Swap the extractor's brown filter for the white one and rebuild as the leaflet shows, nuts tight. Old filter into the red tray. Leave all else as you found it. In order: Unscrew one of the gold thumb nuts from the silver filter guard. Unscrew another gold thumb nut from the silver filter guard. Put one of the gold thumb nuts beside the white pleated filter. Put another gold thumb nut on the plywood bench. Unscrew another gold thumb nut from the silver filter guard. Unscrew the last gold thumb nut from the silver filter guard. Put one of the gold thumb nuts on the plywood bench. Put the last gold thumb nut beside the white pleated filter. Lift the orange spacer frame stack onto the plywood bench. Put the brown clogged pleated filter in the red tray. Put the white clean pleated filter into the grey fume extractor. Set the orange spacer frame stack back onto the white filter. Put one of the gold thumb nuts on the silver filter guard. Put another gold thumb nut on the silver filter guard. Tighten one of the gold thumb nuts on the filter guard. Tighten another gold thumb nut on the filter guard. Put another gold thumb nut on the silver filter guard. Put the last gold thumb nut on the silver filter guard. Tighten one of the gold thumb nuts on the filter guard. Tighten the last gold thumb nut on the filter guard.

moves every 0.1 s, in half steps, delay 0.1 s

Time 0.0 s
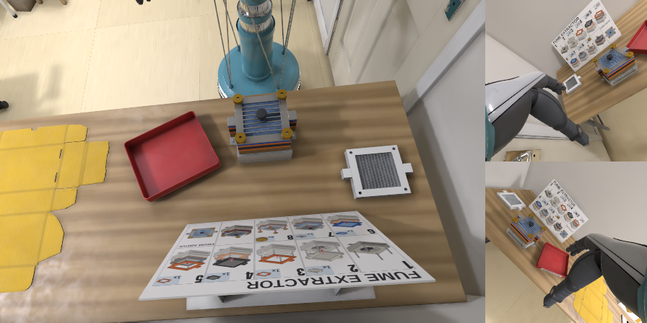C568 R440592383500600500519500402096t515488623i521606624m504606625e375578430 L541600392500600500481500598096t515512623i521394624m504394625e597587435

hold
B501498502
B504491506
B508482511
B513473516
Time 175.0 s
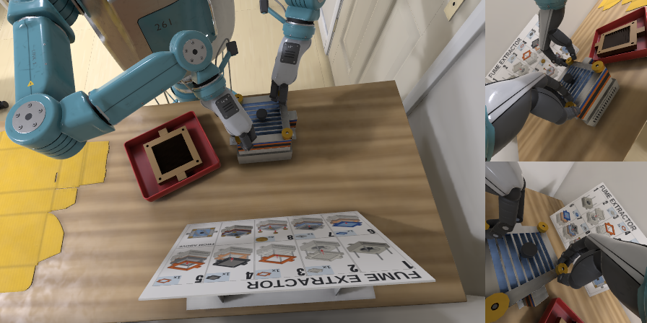C568 R485646319499600500558500418018t509529624i525561625m509564626e406602304 L510646348500600500527500596015t525467624i525438625m504439625e558614428

R498500501t501499500i500502500m500502500 Lt498502500i500498500m500498500
Rt501497500i500504500m500504500 Lt498503500i500496500m500496500
Rt504491500i500510500m499509499 Lt494512500i500490500m501489500
Rt505488500i499515500m498512499 Lt491520500i499485501m502482500
Rt504489500i498513500m498511499 Lt493514500m501488500
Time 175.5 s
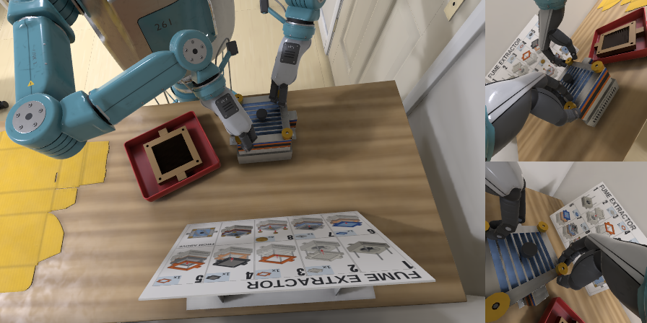C568 R484646319499600500557501418027t510525624i526566625m509569626e406602304 L510646348500600500528500596025t523473624i525432625m505432625e558614428

Rt503493500m498506500 Lt496507500i499494500m501495500
Lt498501500
hold
hold
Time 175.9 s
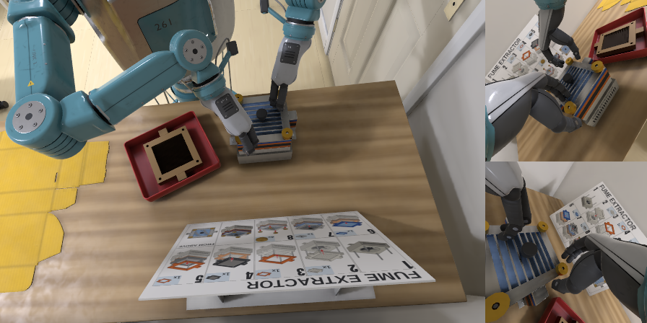C568 R484646319499600500557501418050t515514624i524579625m507579625e406602304 L510646348500600500528500596051t516486624i524421625m506421625e558614428

hold
R500488500 L500490500
R500470500 L500476500
R494448506 L504458499
R487430516500504500500 L512446500
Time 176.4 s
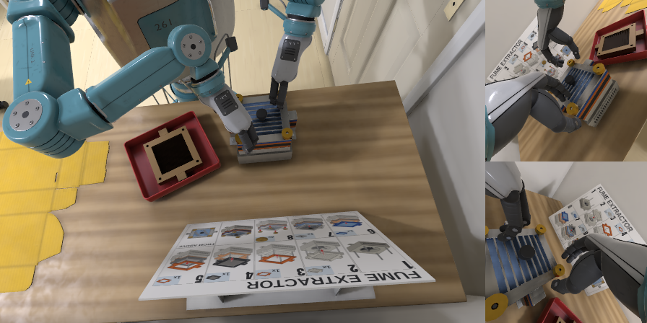C568 R484642319499600500557501418050t515514624i524579625m507579625e406600304 L510643348500600500528500596051t515486624i524421625m506421625e558613428

R474424529500510500500e500444500 L524438501500498500500
R458428546500514500500e499420506 L537438502
R447440558500516500500e492404510 L549444502500496500500
R440452565500518500500e494396520 L555452500500496500500
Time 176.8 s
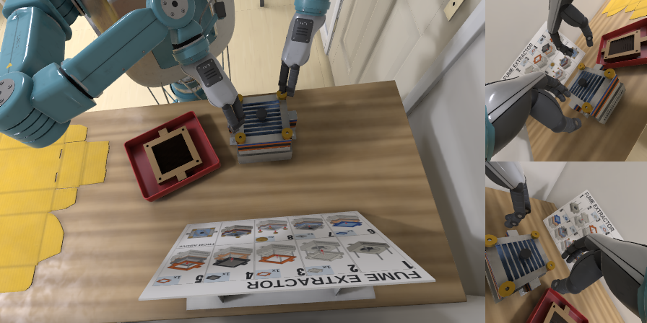C568 R478627326500600500551500414050t515514624i524579625m507579625e406589304 L516630348500600500527500596051t515486624i524421625m506421625e559607428

R438470566501520502500e496402527 L557464499e503486508
R440484565501518502500e499412532 L555474500500496500500e505482518
R451500553501516502500e501430528 L546488501
R463510538500512500500e505448526 L534498501
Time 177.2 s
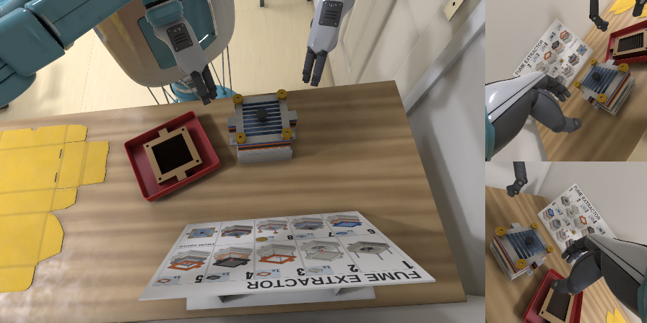C568 R465621339500600500540500408050t515514624i524579625m507579625e405569309 L527623348499600500524500597051t515486624i524421625m506421625e560603431

R478518521e504470517 L522506500502498499500
R489516509501502502500e507494507 L512510500
R496512505e507506500 L506510498
Re504504499
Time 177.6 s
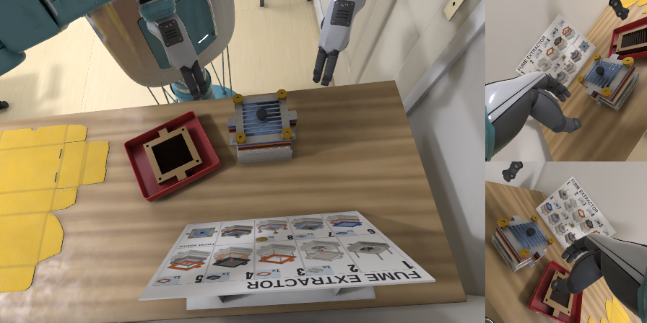C568 R461624344500600500536500407050t515514624i524579625m507579625e406562313 L531624348500600501523499597051t515486624i524421625m506421625e561603433

hold
hold
hold
L500500500
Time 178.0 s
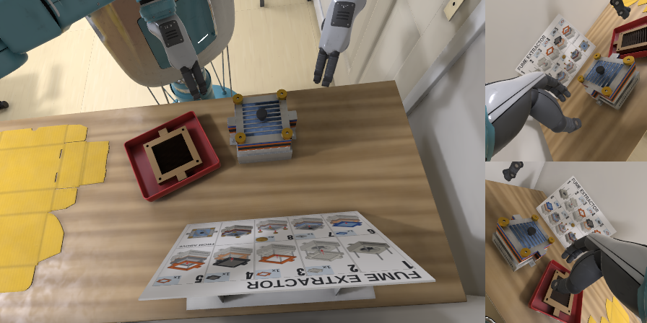C568 R461625344500600500536500407050t515514624i524579625m507579625e406562313 L531625348500600501523499597051t515486624i524421625m506421625e561603434

hold
hold
hold
hold
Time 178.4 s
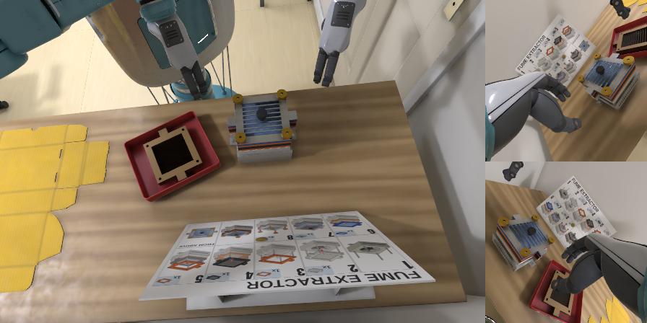C568 R461625344500600500536500407050t515514624i524579625m507579625e406562312 L531625348500600501523499597051t515486624i524421625m506421625e561603434

hold
hold
hold
hold
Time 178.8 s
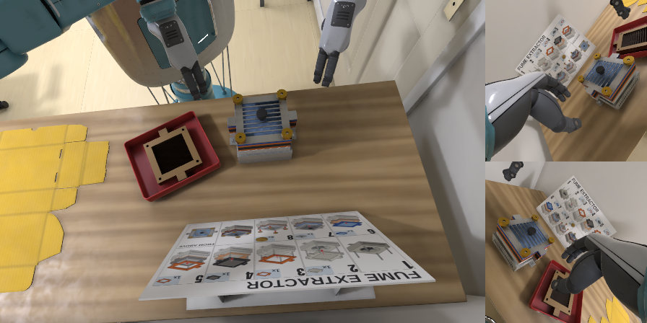C568 R461625344500600500536500407050t515514624i524579625m507579625e406562312 L531625348500600501523499597051t515486624i524421625m506421625e561603434

done
